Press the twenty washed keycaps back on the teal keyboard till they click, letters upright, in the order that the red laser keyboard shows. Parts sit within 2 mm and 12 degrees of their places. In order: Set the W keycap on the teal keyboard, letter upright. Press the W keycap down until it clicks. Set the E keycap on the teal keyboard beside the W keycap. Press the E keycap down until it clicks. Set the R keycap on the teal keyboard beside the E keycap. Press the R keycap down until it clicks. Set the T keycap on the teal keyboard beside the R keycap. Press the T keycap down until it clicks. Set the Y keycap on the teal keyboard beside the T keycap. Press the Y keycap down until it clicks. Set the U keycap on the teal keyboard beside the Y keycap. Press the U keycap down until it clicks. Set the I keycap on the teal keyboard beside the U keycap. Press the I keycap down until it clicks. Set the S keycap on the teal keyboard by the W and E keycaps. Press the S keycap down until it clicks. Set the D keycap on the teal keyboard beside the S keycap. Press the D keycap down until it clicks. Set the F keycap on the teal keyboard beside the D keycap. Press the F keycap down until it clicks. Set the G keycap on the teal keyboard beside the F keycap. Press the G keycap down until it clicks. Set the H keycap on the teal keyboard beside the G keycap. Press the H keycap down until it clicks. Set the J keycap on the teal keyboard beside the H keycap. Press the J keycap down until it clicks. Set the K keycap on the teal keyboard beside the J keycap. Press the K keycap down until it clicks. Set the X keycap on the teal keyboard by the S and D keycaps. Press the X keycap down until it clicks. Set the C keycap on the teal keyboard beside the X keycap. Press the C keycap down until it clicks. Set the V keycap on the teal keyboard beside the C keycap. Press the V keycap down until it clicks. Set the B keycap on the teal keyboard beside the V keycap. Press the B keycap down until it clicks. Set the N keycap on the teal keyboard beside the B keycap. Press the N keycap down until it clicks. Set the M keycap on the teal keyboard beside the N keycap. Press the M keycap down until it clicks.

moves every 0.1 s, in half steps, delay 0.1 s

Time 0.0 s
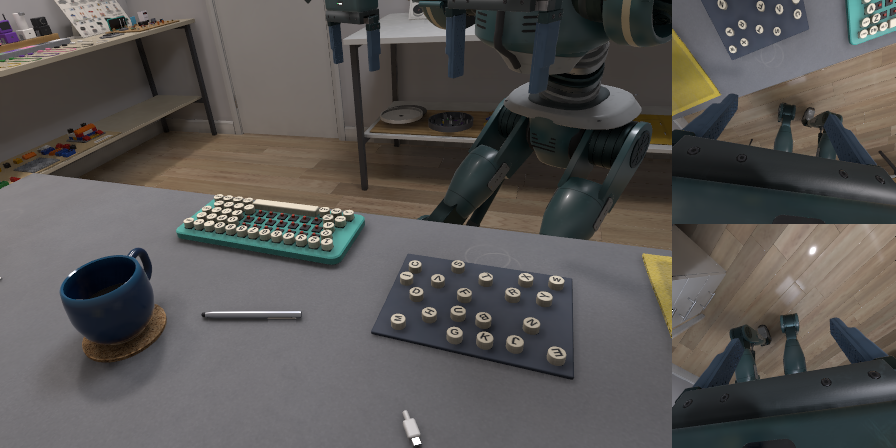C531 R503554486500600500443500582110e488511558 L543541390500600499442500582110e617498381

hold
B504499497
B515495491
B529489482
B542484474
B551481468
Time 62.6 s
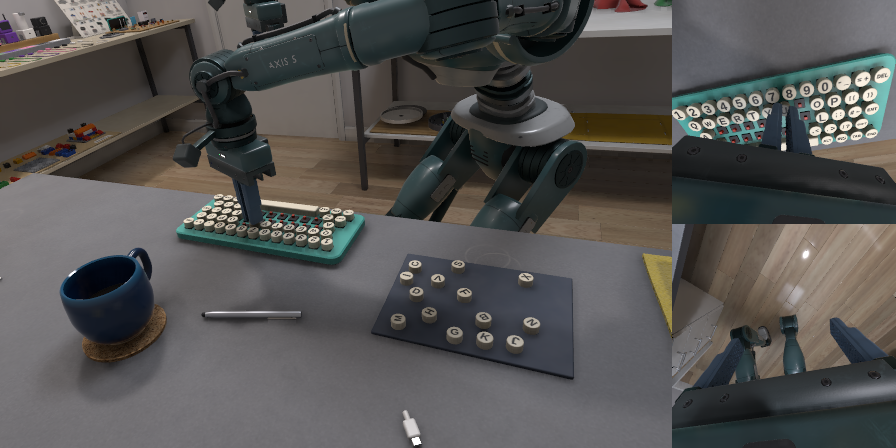C531 R460554496501600500458500591110e457511570 L457588401500600500432500573003e528519381

hold
hold
L500506500e499496502
L499514502
L499520502
L501530503
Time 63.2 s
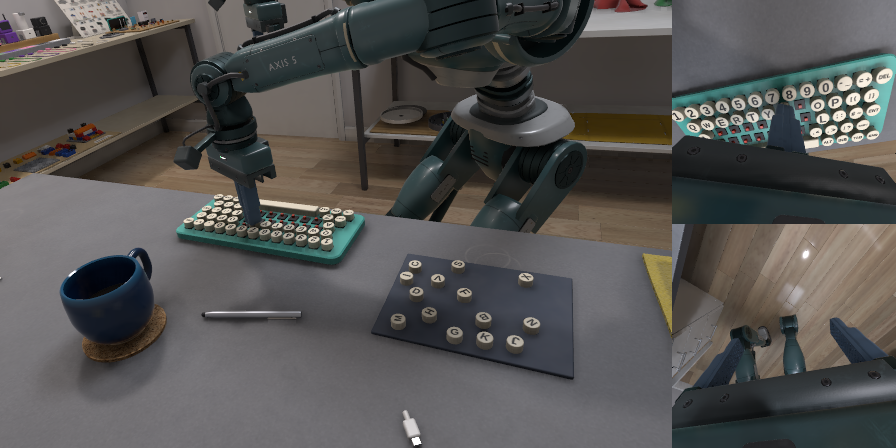C531 R460554496501600500458500591110e457511570 L457589401500600500432500573000e528519381

L502534501
L500534500
L500522500
L500504500
L499494502
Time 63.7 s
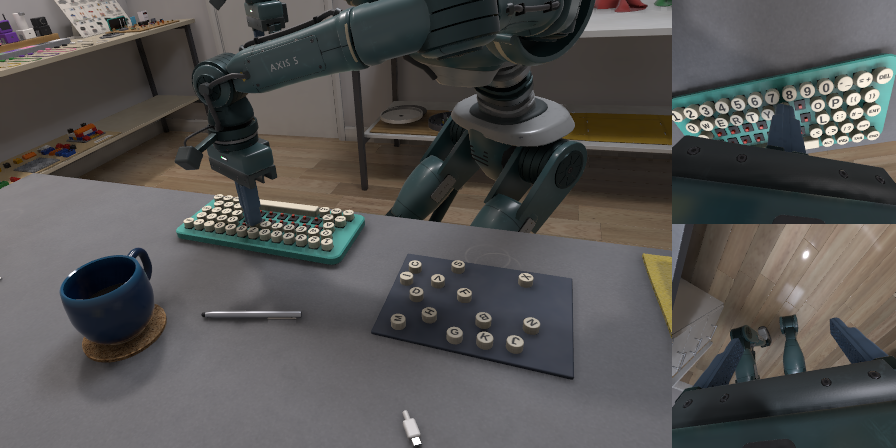C531 R460554496500600500458500591110e457511570 L457590401499600499432500573000e528519381

L499492502
hold
hold
hold
L508494494500500500523
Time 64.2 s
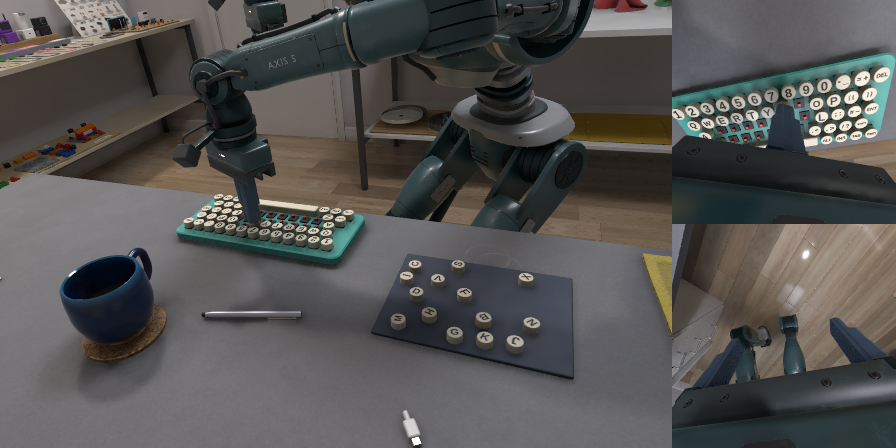C531 R460554496501600500458500591110e457511570 L457589401500600500432500573000e528519381

L518488489500498500500
L535484476500494500500
L554486463500492500500e555484465
L578488448500488500500e577486456
L598490437500486500500e598490452
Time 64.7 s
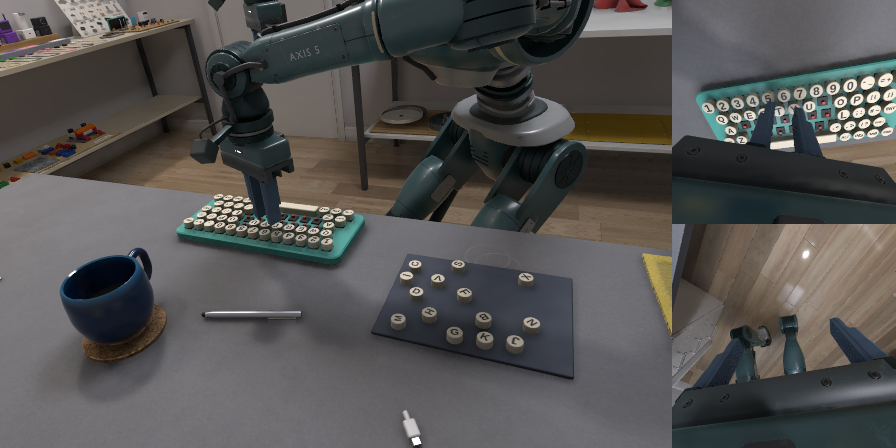C531 R460554496501600500458500591110e457511570 L466585395499600500429500570023e535517376

L612494427500484500500e619500452
L618500423501484498500e624508461
L615508424501484498500e621516472
L606512432501484498500
L591516441500486500500
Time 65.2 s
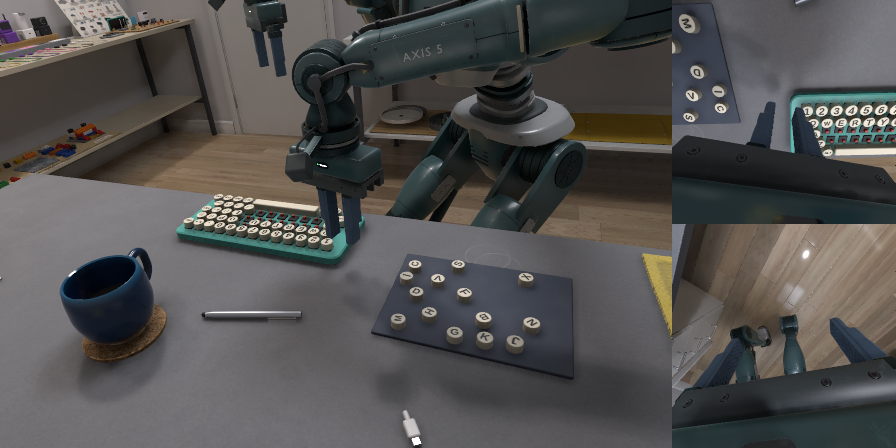C531 R460554496501600500458500591110e457511570 L496585376499600500419500559023e566517365

L575518451498488499500
L557518462499492497500
L540516473501494498500
L525512483
L513508492
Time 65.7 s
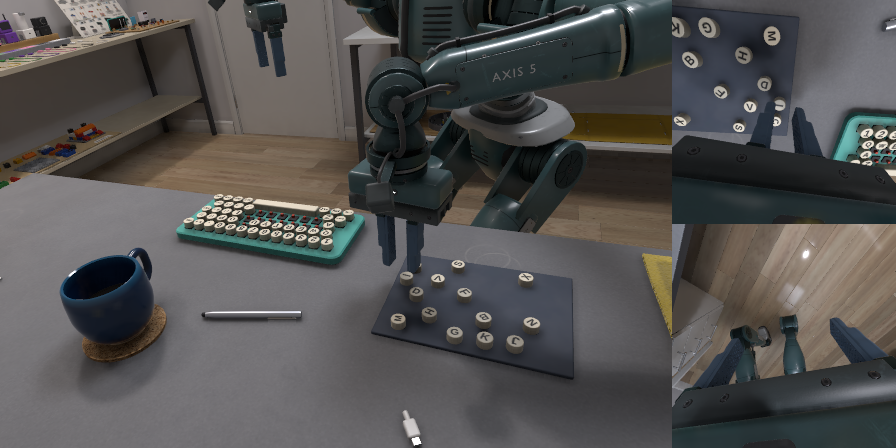C531 R460554496501600500458500591110e457511570 L512590365500600500414500552023e585523364

hold
hold
hold
L499508502
L499514502498500499500
L499518502
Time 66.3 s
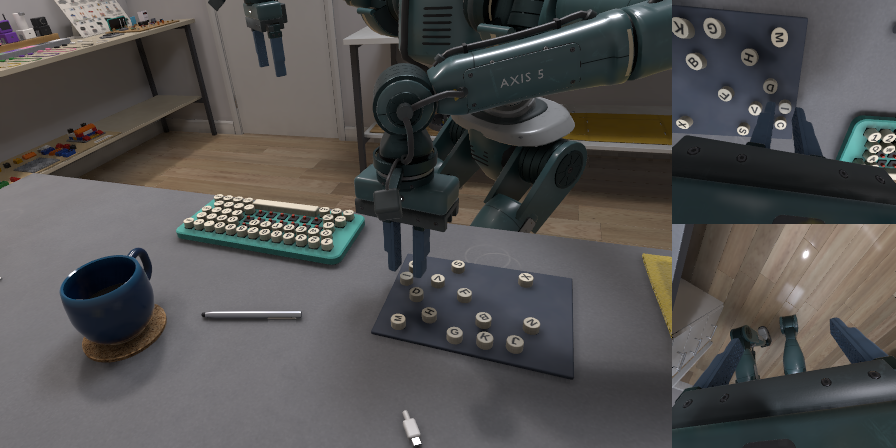C531 R460554496501600500458500591110e457511570 L513591365500600500414500552023e587523364

L500516500
L500510500
hold
hold
L500500500500500500477
hold
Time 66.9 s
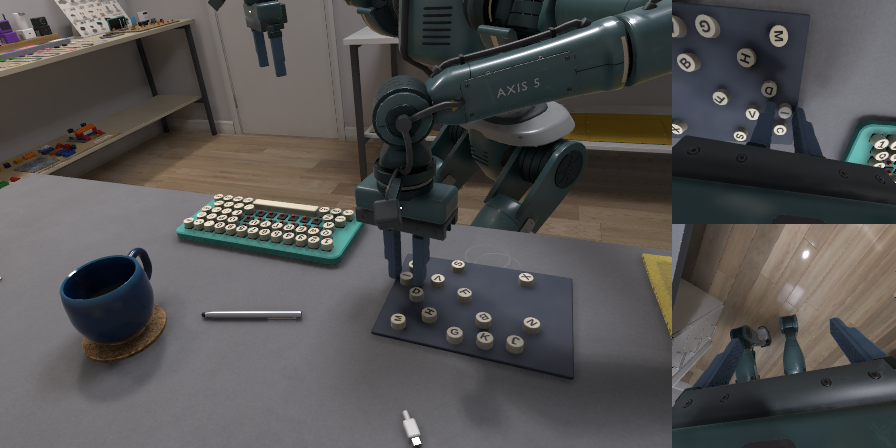C531 R460554496501600500458500591110e457511570 L513594365500600499414501552023e586524364

hold
hold
hold
hold
L500484500
L497468501
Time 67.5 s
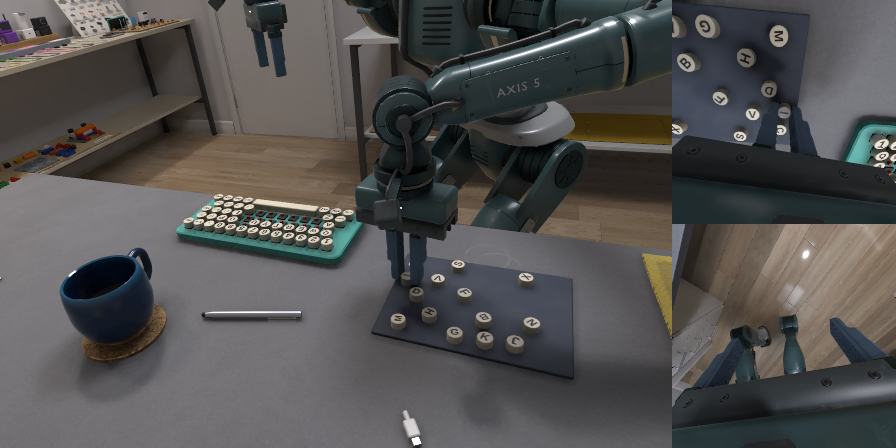C531 R460554496501600500458500591110e457511570 L513594365500600499414501552015e586524364

L487460508500508500500
L473464519500520500500
L448470531500536500500e448472498
L429476544501550498500
L407482558500566500500
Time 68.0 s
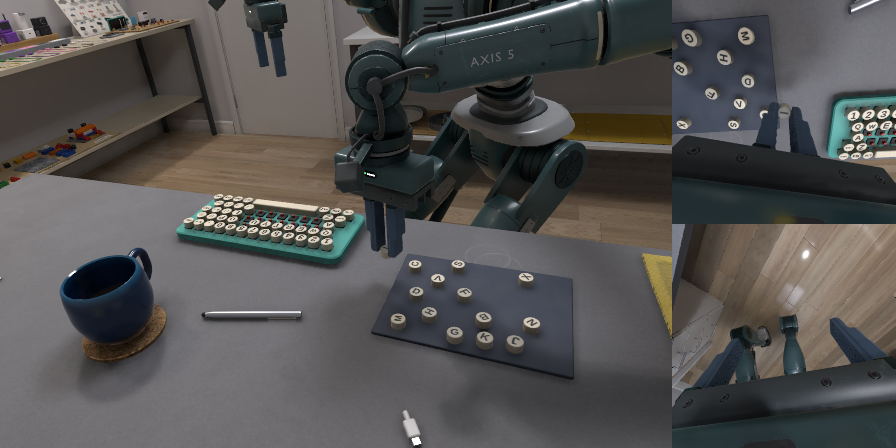C531 R460554496500600500458500591110e457511570 L505585370500600499426501567015e581521364

L394490568502576501500
L383496574502582501500
L378502576500584500500e368490537
L383506574499582502500e380494545
L394508568501576503500e391504551
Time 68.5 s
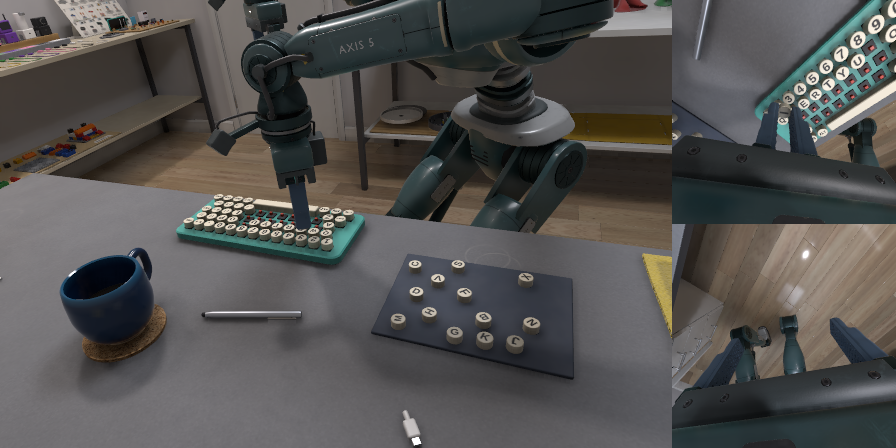C531 R460554496500600500458500591110e457511570 L475583389501600499488501599015e550516369

L409510559501566503500
L423510549501556503500
L443510534499540502500
L461510523500528500500
L477506513500518500500
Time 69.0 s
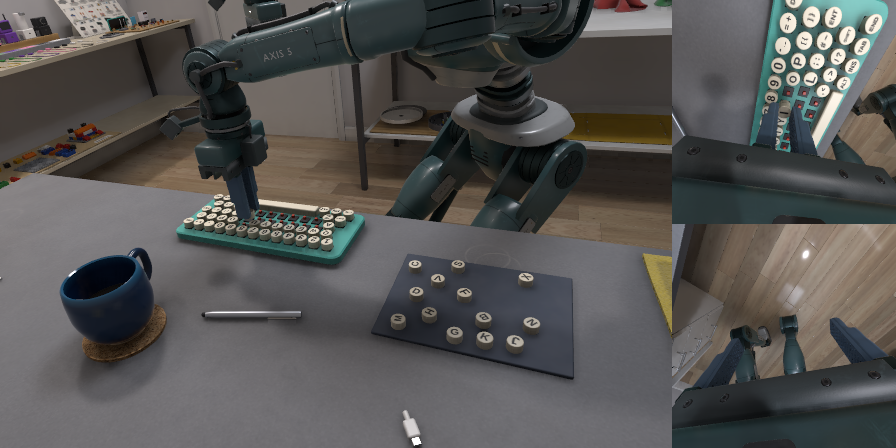C531 R460554496500600500458500591110e457511570 L455586402500600500538500592015e527518381

L487504506499510502500
L495502503
hold
L500500500
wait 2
L500506500
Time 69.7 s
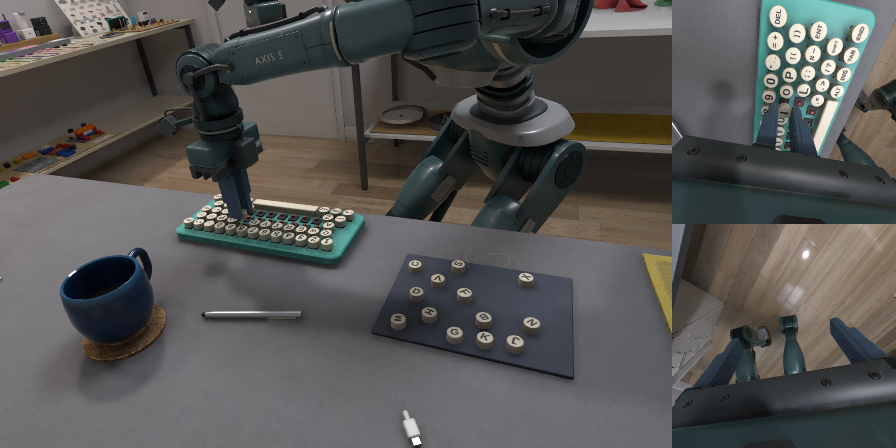C531 R460554496501600500458500591110e457511570 L453586403499600500544500590015e524520384

L501514498501500498500
L501516498
L500512500
L500506500
hold
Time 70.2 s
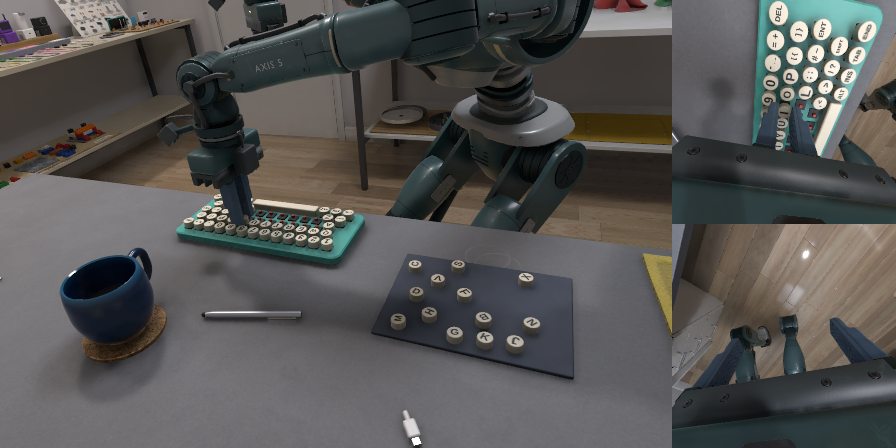C531 R460554496501600500458500591110e457511570 L453589403500600500544500590015e524521384

hold
hold
L500500500500498500510
L500500500500498500507
L500500500500500500500
hold
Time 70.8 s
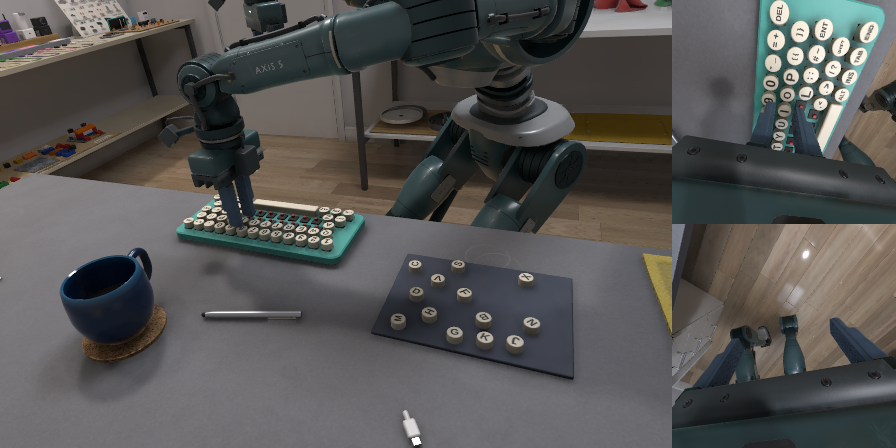C531 R460554496501600500458500591110e457511570 L453589403500600500543500590025e524521384

L500498500
L500496500
hold
L500498500
hold
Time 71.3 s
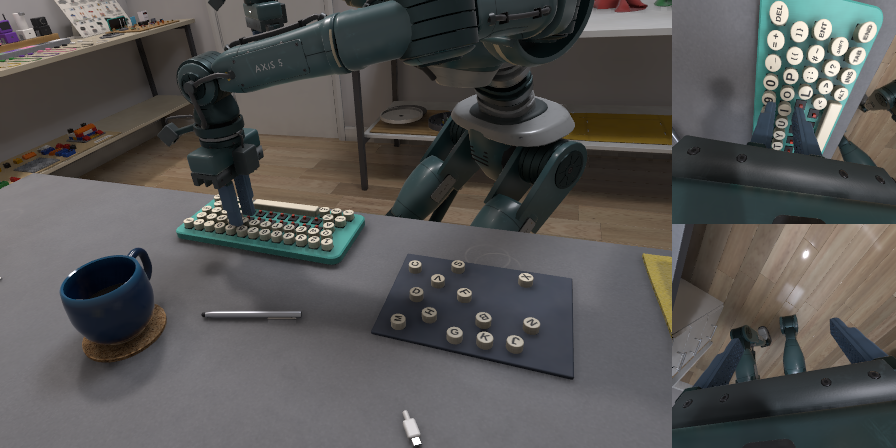C531 R460554496501600500458500591110e457511570 L453589403500600500544500590022e524521384

hold
L500500500500500500478
hold
hold
hold
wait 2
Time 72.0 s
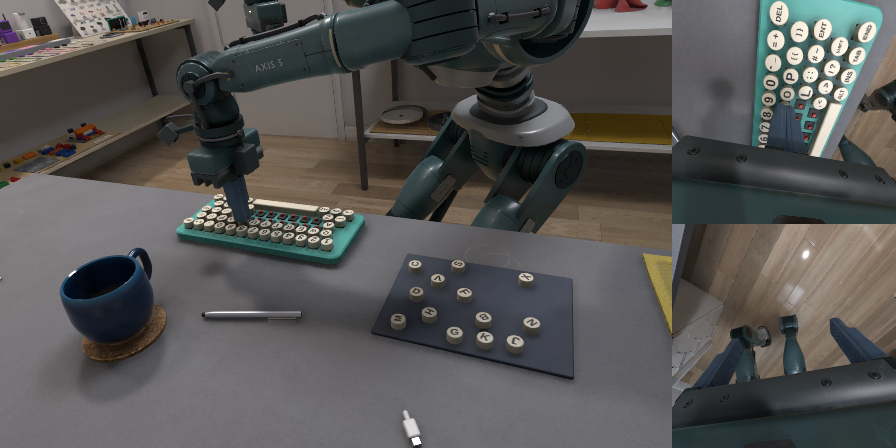C531 R460554496501600500458500591110e457511570 L453589403500600500544500590000e524521384

L500504500
L497512501
L497520501
L499528502e497504503
L499532502e495510503
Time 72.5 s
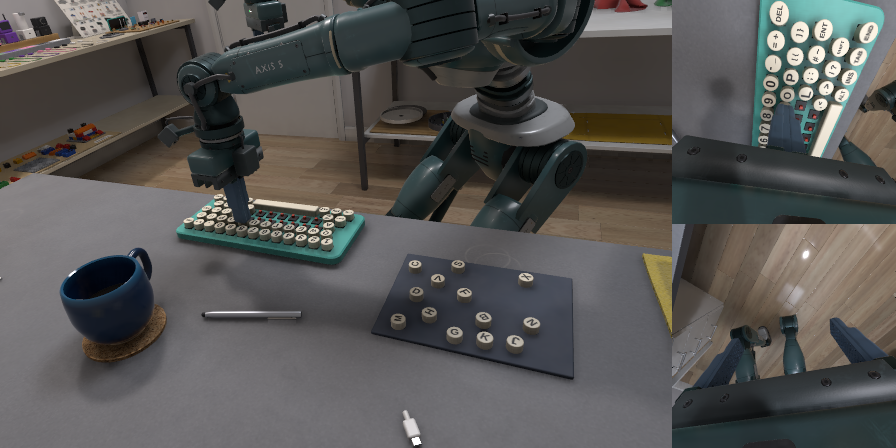C531 R460554496500600500458500591110e457511570 L453589403500600500544500590000e524522384

L499532502e497512501
L499520502
L499502502
L499492502
L499490502
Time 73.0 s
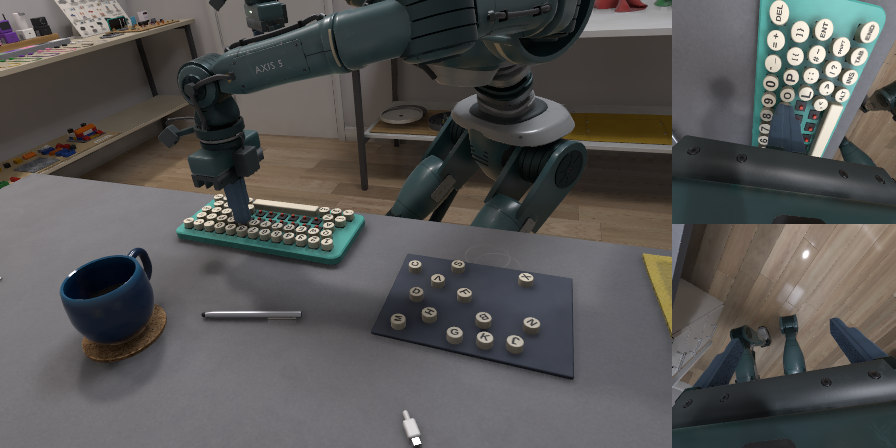C531 R460554496501600500458500591110e457511570 L453590403501600500544500590000e523521384

hold
hold
hold
L506494496500500500523
L515490492
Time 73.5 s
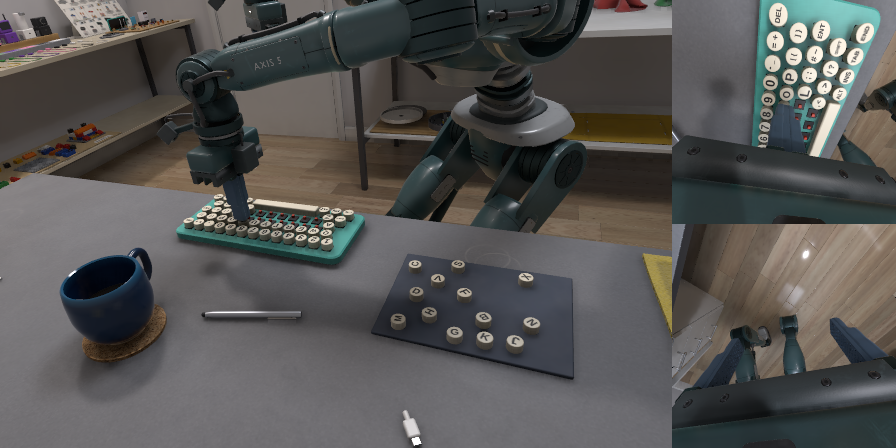C531 R460554496501600500458500591110e457511570 L453588403500600500544500590000e524520384

L534486486500498500500
L554486478500496500500
L574488465500494500500
L591492458500494500500e588482449
L606494452500492500500
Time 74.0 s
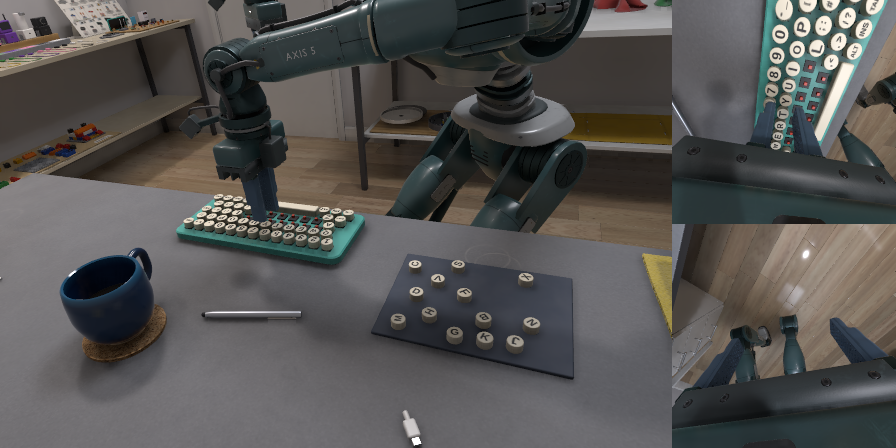C531 R460554496501600500458500591110e457511570 L466585397500600500541500591023e534518376

L615494451501492498500
L617498450501492498500
L616500447501492498500
L618504448501492498500
L615506449498492499500
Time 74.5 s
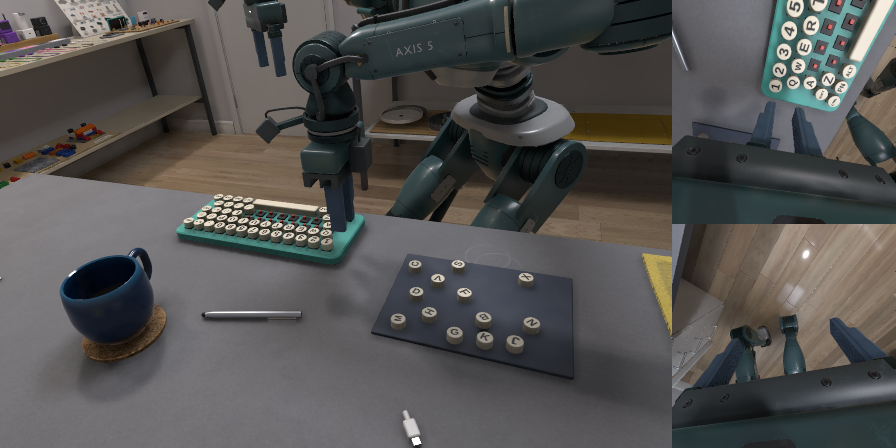C531 R460554496501600500458500591110e457511570 L496584384500600500534500594023e564518365

L608508451498492499500
L601512455501494498500
L586516461501494498500
L571518469
L552516477500496500500
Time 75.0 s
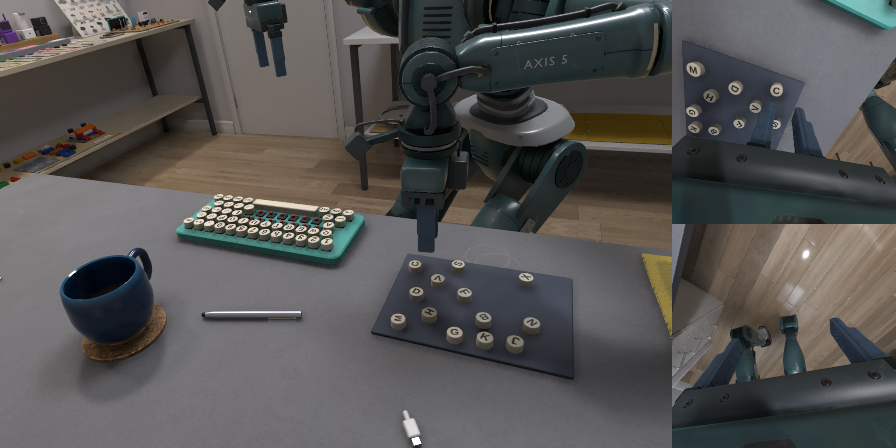C531 R460554496501600500458500591110e457511570 L522587372500600500528500596023e595526366

L539516483
L522512490
L513508494
hold
hold
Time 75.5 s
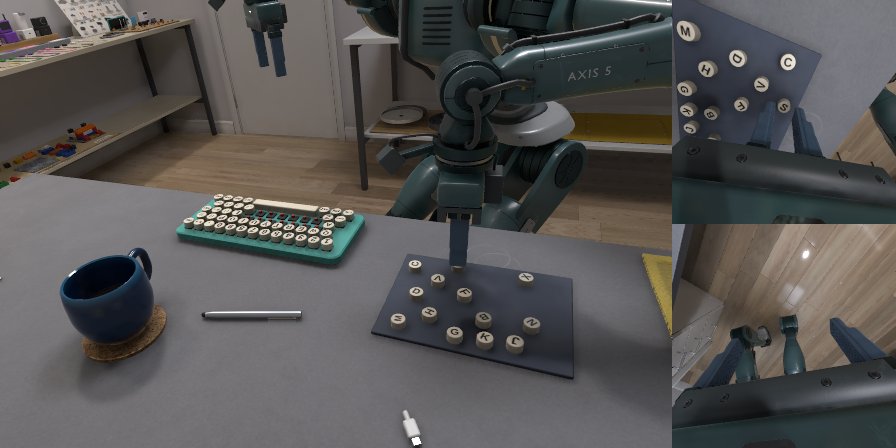C531 R460554496501600500458500591110e457511570 L530590369500600500527500596023e605529369

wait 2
L499506502499500497500
L497514501
L497518501
L500516500
hold
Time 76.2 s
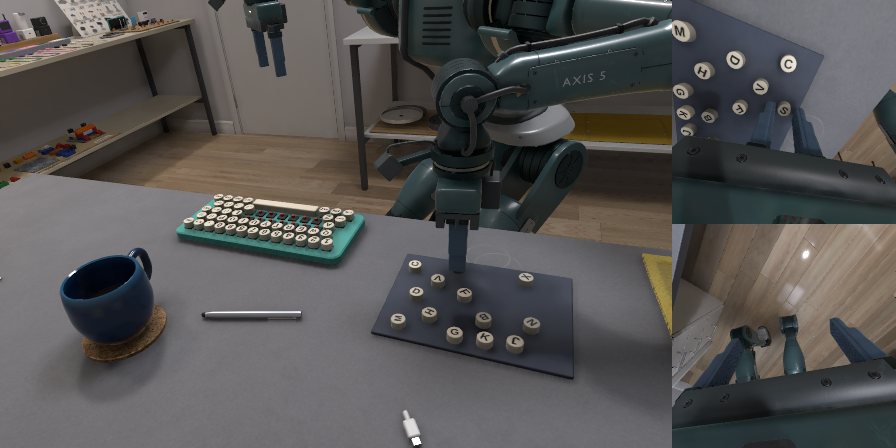C531 R460554496501600500458500591110e457511570 L530593369501600499527501596023e604529368

hold
hold
L500502500
hold
hold
hold
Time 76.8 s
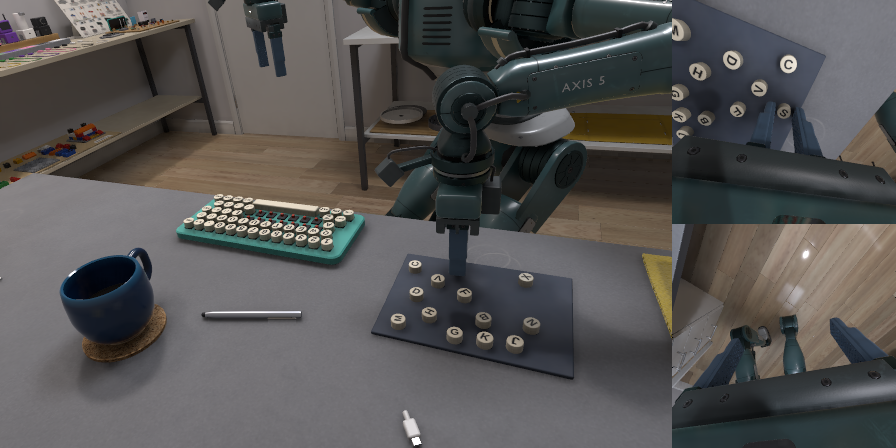C531 R460554496501600500458500591110e457511570 L530594369501600499527501596023e604529368

L500500500500498500477
hold
L500500500500500500500
hold
hold
hold
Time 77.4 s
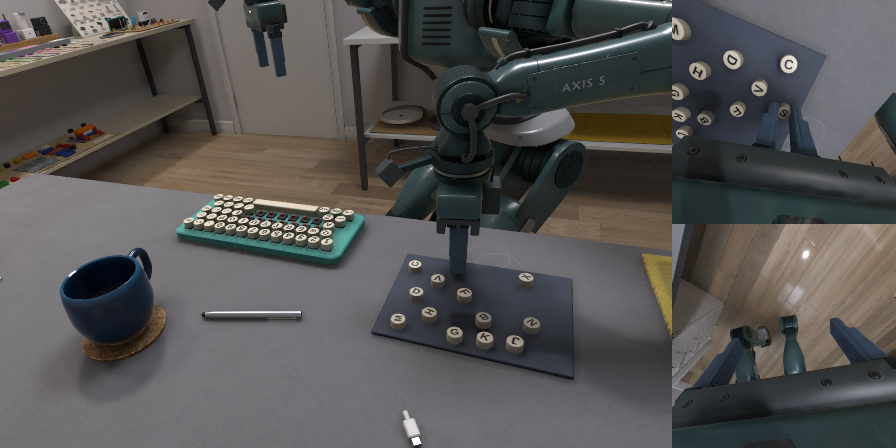C531 R460554496501600500458500591110e457511570 L530594369501600499526501597015e604529368

L500484500
L497468501
L492462506500492500500
L482464511500480500500
L467470519500462500500
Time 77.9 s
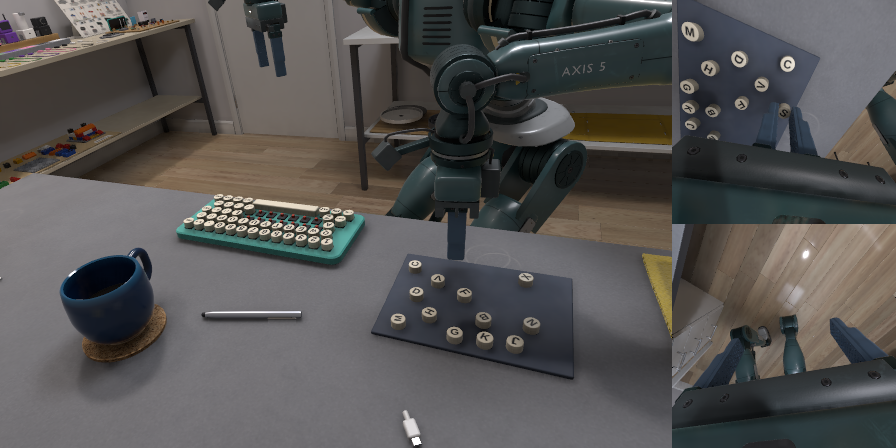C531 R460554496501600500458500591110e457511570 L529588370501600499522501598015e604528368

L453476527500446500500
L441484533500432500500e433472485
L430488540500422500500e421464485
L423494542500414500500
L420500545500410500500
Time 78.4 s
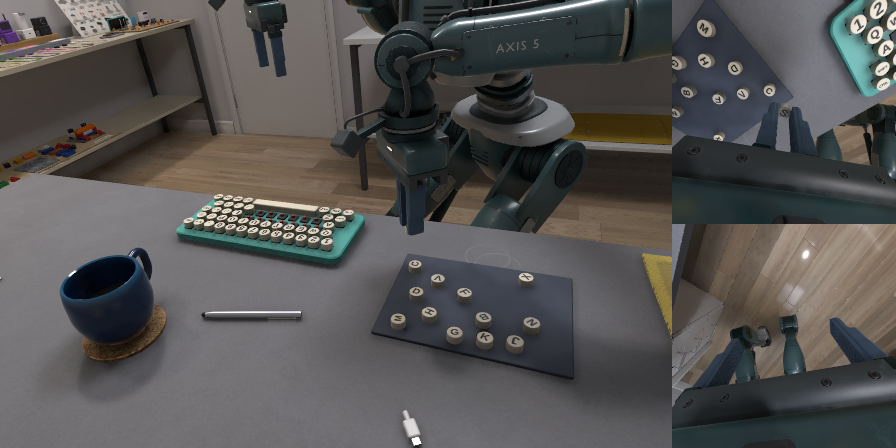C531 R460554496501600500458500591110e457510570 L514583378501600499466501594015e589522364

L420502545499408502500
L420502545499408502500
L425504543499414502500e415482510
L430508540499420502500e424484513
L440510535499430502500e434492514
